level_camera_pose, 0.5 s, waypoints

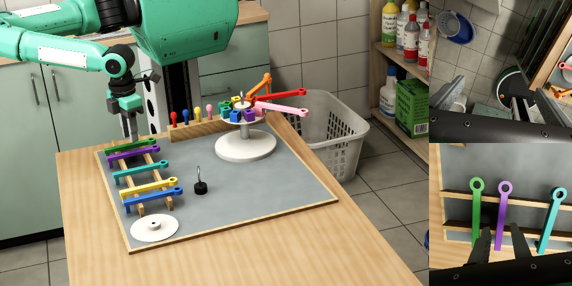R -299 833 1688, 0 100 -1, 56 -1 -83, 30. L 371 555 1896, 0 100 0, -90 0 -44, 110. Base. Camera 1794, -4 46 89, 100 9 0
R425708672500600499556499417030 L593639724500600500410500456110 B500500500

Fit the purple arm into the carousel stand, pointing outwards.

R420710669500600498530498404030
